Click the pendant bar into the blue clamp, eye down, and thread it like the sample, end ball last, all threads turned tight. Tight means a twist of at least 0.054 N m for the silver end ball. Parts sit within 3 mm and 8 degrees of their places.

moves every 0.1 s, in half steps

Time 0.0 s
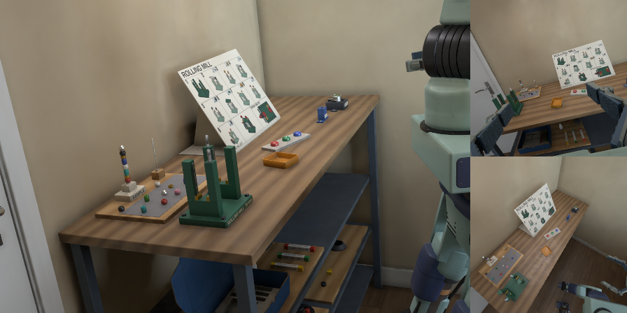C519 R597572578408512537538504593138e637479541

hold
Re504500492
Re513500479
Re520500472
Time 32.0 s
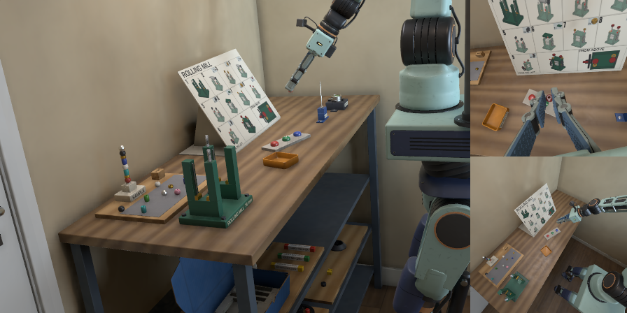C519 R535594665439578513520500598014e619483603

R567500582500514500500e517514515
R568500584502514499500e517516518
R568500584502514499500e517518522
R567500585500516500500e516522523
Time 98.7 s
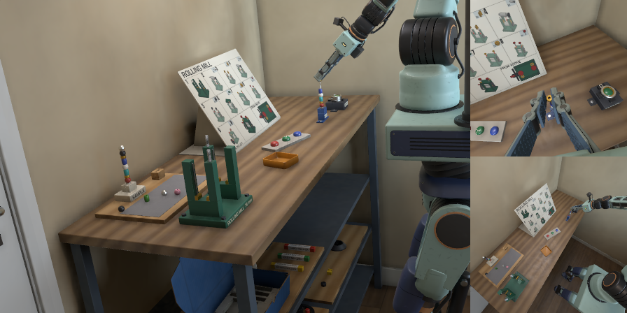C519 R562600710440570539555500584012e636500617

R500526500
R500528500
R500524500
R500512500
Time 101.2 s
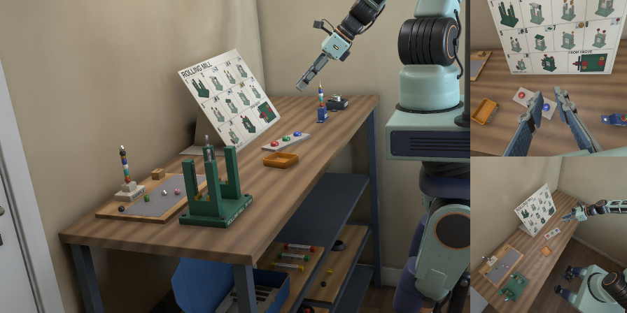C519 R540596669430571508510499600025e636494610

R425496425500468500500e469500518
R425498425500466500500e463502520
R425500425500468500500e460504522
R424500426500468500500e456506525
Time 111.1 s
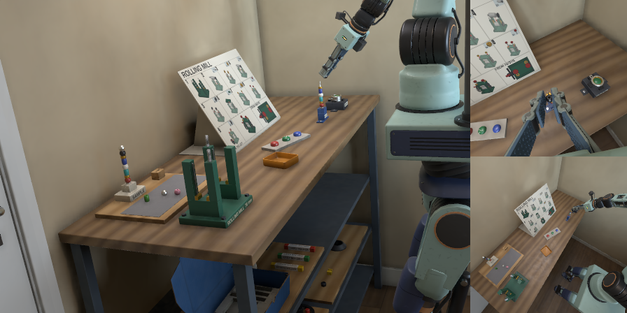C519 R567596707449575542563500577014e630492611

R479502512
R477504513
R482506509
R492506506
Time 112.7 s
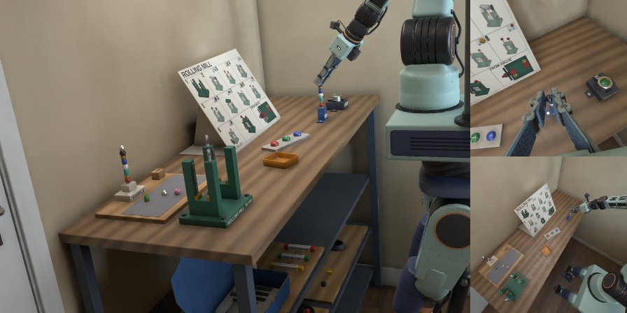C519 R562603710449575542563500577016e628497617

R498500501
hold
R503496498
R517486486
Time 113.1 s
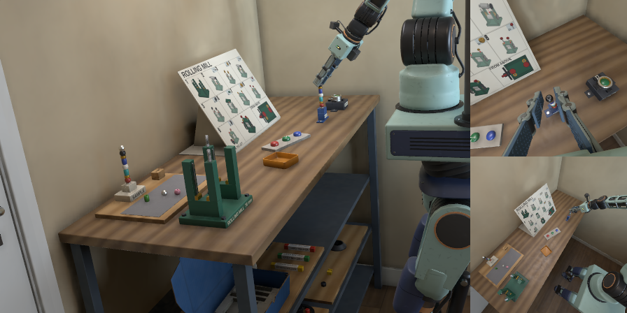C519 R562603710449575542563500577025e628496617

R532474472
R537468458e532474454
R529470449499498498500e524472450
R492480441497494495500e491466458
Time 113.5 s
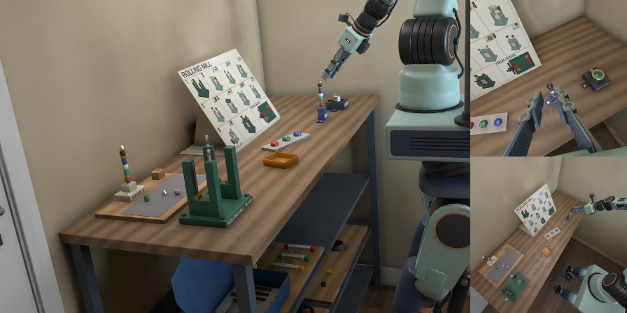C519 R569597701450575542563499577025e633491607

R450492430497490492500e460462469
R428498425496488491500e442460474
R425500425495490489500e436462476
R425500425495490489500e433466472
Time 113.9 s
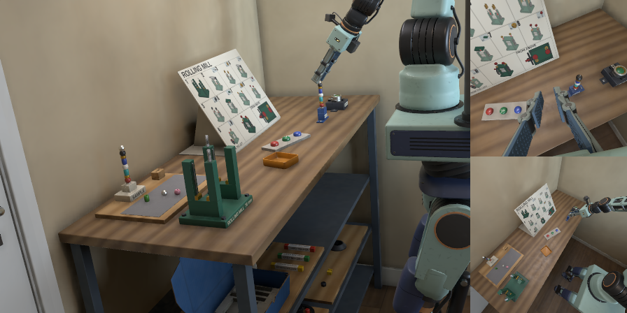C519 R558595687451579537558497581025e622482601

R425498425495490489500e432470471
R423498424495490489500
R424498426495490489500
R425500425495488489500
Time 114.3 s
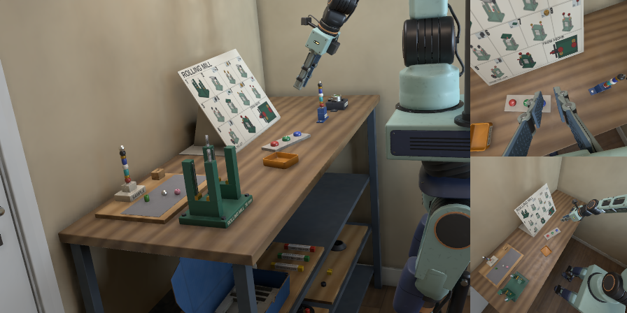C519 R539595669457585530551495586025e607476594

R428500425496488491500
R427502426496490491500
R425504425495490489500
R422506423495490489500
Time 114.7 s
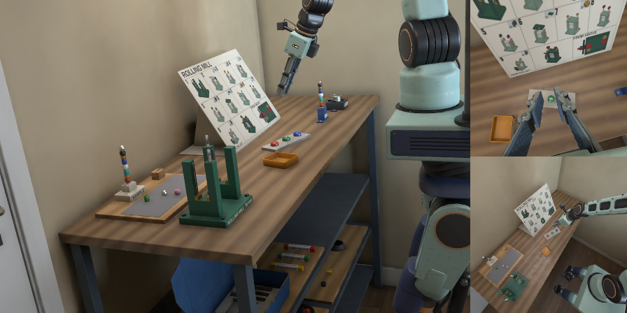C519 R524596652461589524543494590025e594473587

R423506424495490489500
R425508425495488489500
R424510423496488491500
R424512423496490491500
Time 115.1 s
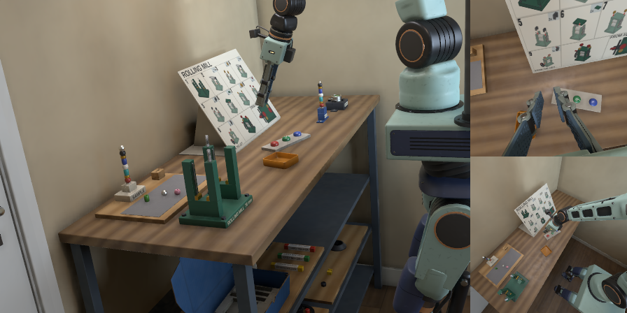C519 R507597636467593519535494593025e582474583

R424512423496490491500e438510476
R424514423495490489500e433514468
R423516421495490489500e432518466
R425516425496488491500e431520465
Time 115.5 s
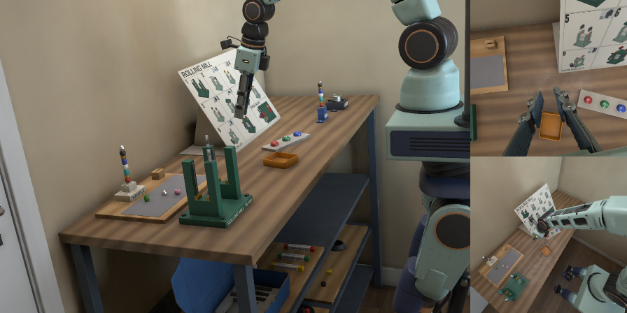C519 R493600621473595514528494596025e568477577

R427518424496488491500e432522459
R427520424496490491500e429528456
R424522423496490491500e429534451
R425522425497490492500e432538445
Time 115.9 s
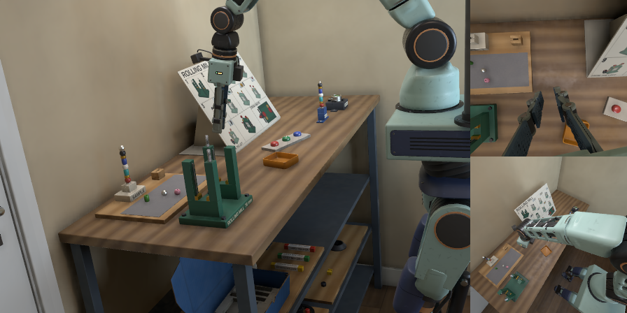C519 R477604605480598509521495598025e552483567

R428524425498492494500e436544440
R428524425497494495500e437548439
R428526425497492495500e440554446
R429528427497492492500
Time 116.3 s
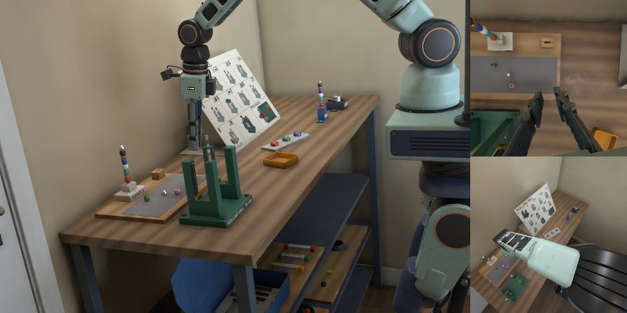C519 R459610587486599506513496599025e538494554

R430530429497492492500e444564467
R432534430496490491500e444572470
R438536436495488489500e446580481
R451538449495486489500
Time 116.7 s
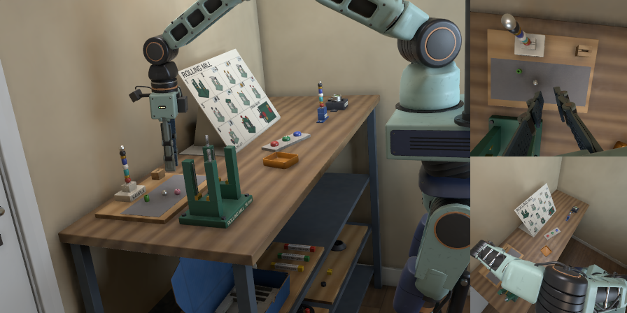C519 R444618571495600503506498600025e525510548

R467536469495486489500
R485520488496492493500
R496506498
hold
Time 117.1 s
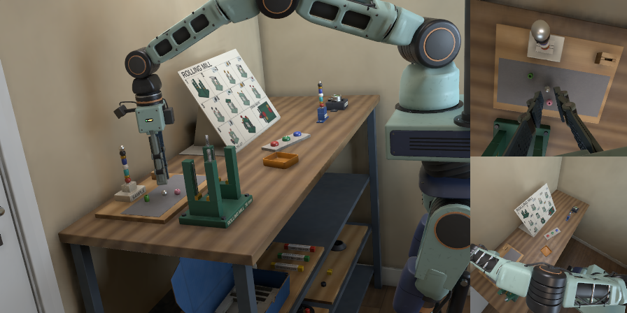C519 R440623567501600500499500600025e520520549

hold
R499516498
R498530497
R498532497
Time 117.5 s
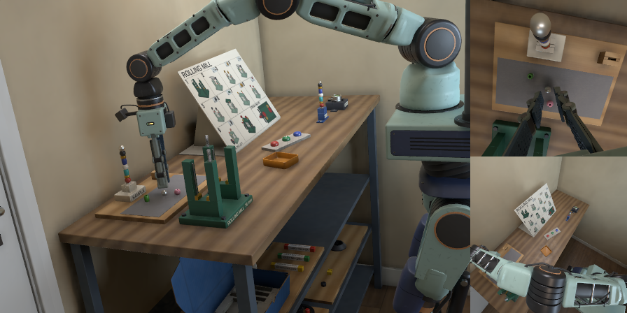C519 R440626567500600500499500600025e519522549

R499522498
R500520500
R500518500
R500512500
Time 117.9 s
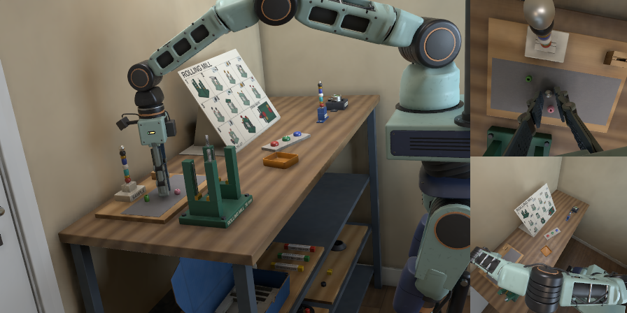C519 R440631566500600500499500600025e518524549

R500502500
hold
hold
R500500500500500500484
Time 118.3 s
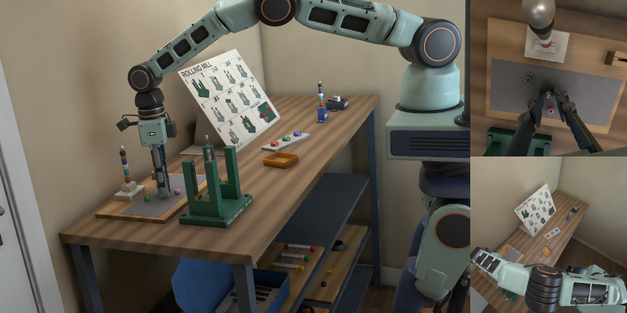C519 R440631566500600500499500600025e518524549

hold
hold
hold
hold
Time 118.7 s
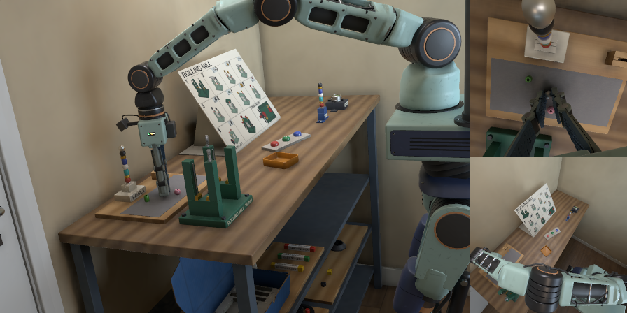C519 R440631566500600500499500600014e518524549

R500500500500500500495
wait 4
R500474500
R503450505500498500500
R517442518500490500500
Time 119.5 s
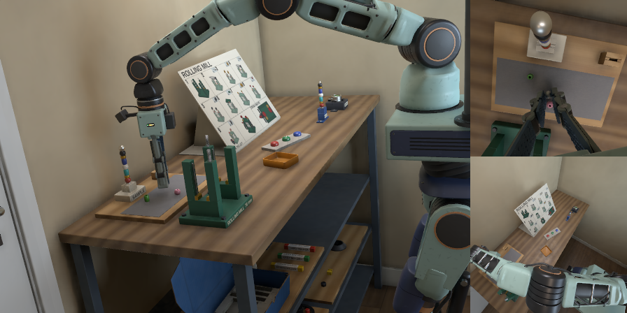C519 R440624567500600500498500600014e519521549

R532450537500482500500
R547460553500474500500
R557470563502468499500
R561474570502464499500
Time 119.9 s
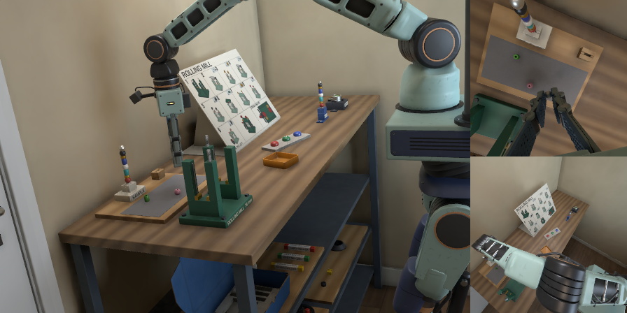C519 R451616579499600500477500597014e526509554

R561476570501464497500
R562474571501464497500
R562474571500466500500
R562474571500466500500
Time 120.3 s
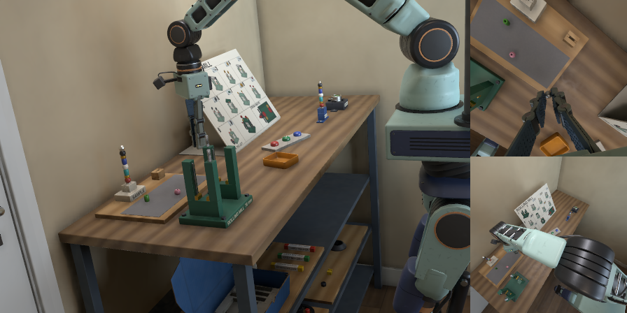C519 R463611593499600500454500589014e534498562

R561476570501464497500
R561476570501464497500
R561478570502466499500
R563476573500464500500
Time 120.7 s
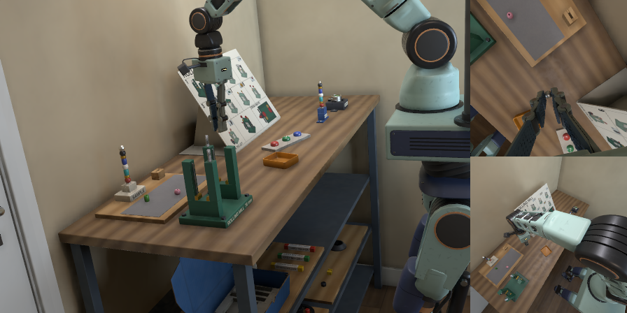C519 R478605610499600500430499571014e543491570

R562478571500464500500
R563480573502464499500
R562482571502464499500
R561482570499464498500
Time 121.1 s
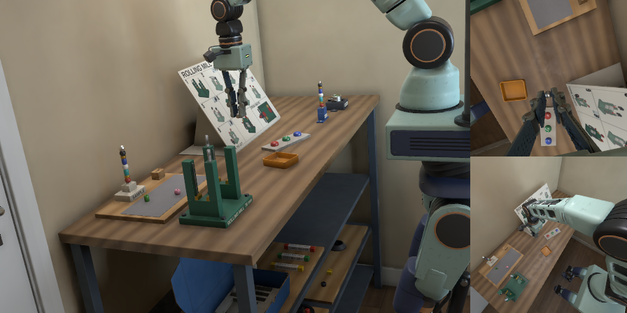C519 R492600626499600500413499549014e551486577

R562484571501464497500
R563486573502466499500
R562486571502466499500
R561486570500464500500
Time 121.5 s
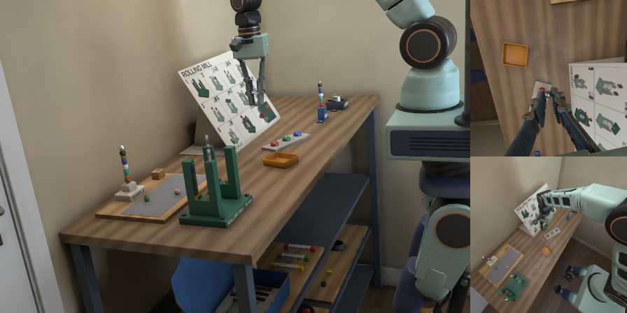C519 R506597642500600500403500524014e558484585

R562488571500464500500
R564492570502464499500
R562492571502464499500
R561494570502466499500
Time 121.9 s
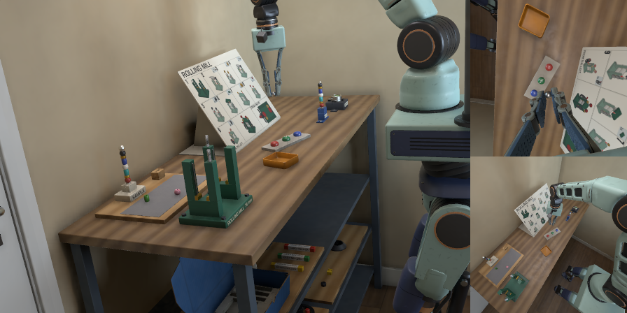C519 R520595657500600500400500497014e564484592

R562496571502466499500
R565496575502466499500
R567496575500470500500
R567496575500474500500
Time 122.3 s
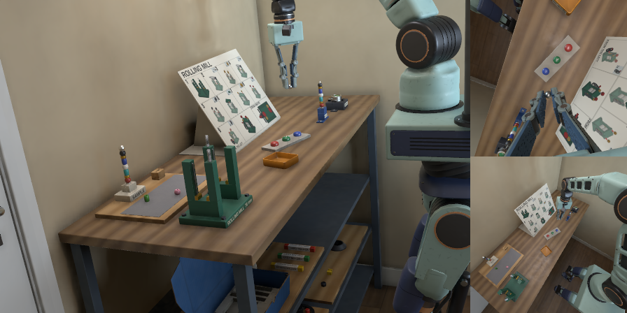C519 R532594671500600500403500476014e569486601

R570498579502474499500
R570500579502472499500
R570500579502470499500
R566502576502468499500
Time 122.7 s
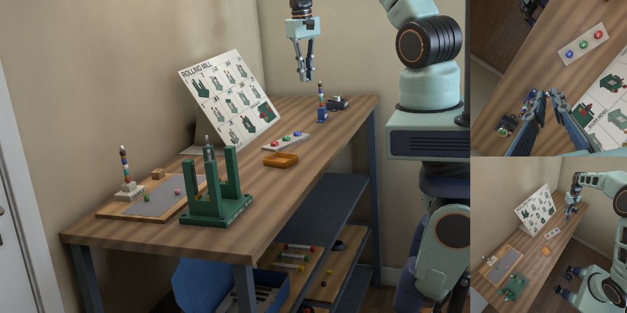C519 R549594691500600500412500453014e575492611

R561504570502466499500
R553506558500464500500
R545508549500464500500
R533510538502466499500
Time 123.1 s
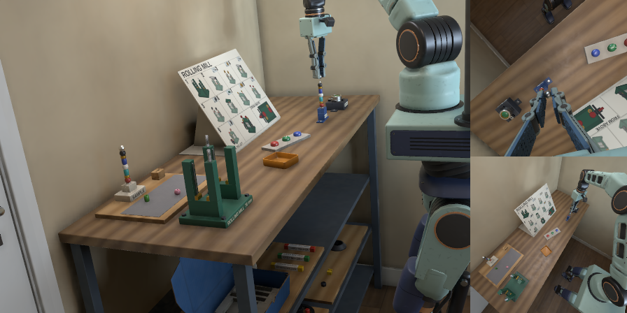C519 R561596703500600499428500431014e581499621

R519510525503462501500
R511506512502440499500
R505502504502418499500
R500500500500406500500
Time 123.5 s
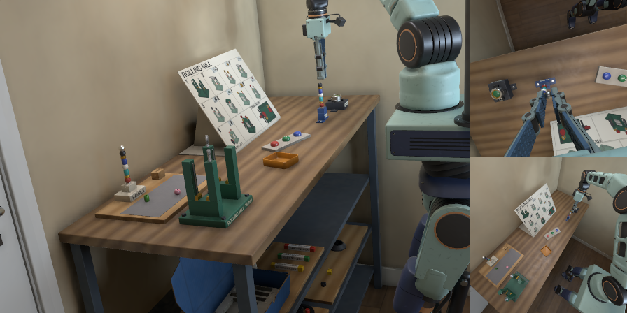C519 R562597706500600500471500404014e584501624

R500500500500404500500
R500500500500404500500
R500500500500404500500e527504508
R500500500500404500500
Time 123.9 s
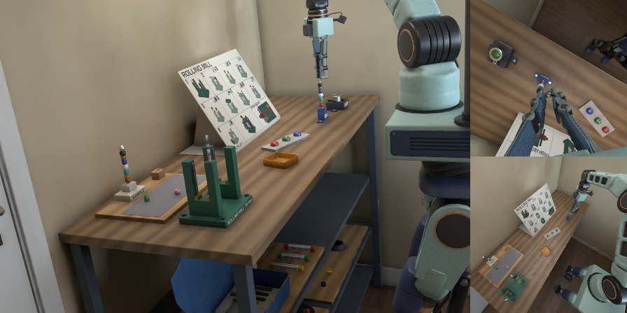C519 R562597706500600500542500409014e590501626

R500500500500412500500
R500500500502446499500
hold
R500498500500498500500
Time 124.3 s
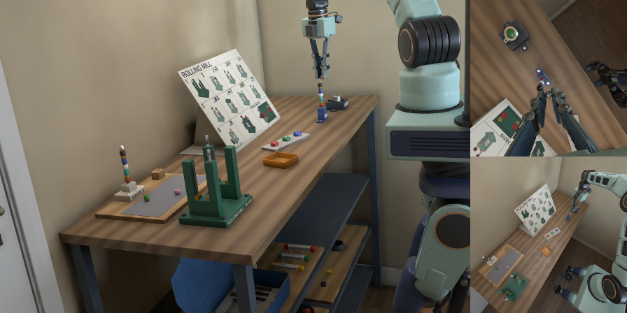C519 R562597706500600501570500428014e592502626

hold
hold
R502502499500460500500
R502500499500418500500
